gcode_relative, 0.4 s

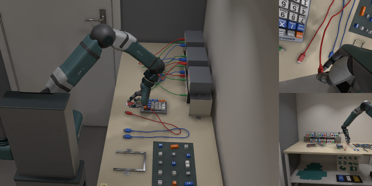R 314 -305 99, 13 82 -56, -69 -33 -64, 3, tips 17 34 125, 16 60 126, 7 45 63. Base. Camera -1041 -427 1184, 80 5 -60, 6 -100 0

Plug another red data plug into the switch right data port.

G91 G1 X25.6 Y-13.4 Z10.1 A-9.2 B-13.6 C22.4 S0.0
M100 (thumb) -1.3 -0.2 -0.1
M100 (index) 0.1 -1.2 -0.8
